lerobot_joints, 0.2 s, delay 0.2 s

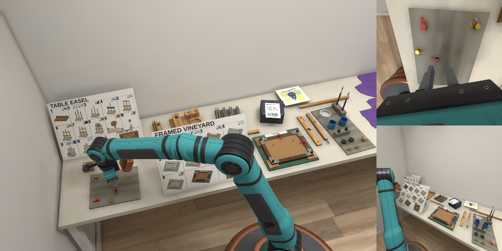R joints -62 19 87 0 73 137, 423 692 846, 1 0 -100, 96 26 0, 26. Base. Camera -475 451 2008, 70 -9 -70, -20 -98 -6
{"j1.pos": -62.4, "j2.pos": 19.3, "j3.pos": 87.2, "j4.pos": -0.4, "j5.pos": 73.2, "j6.pos": 137.3, "grip.pos": 24, "forward.pos": 0.0, "left.pos": 0.0, "turn_left.pos": 0.0}

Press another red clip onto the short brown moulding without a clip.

{"j1.pos": -62.8, "j2.pos": 19.5, "j3.pos": 88.5, "j4.pos": 0.0, "j5.pos": 71.6, "j6.pos": 137.3, "grip.pos": 24, "forward.pos": 0.0, "left.pos": -0.1, "turn_left.pos": 0.0}
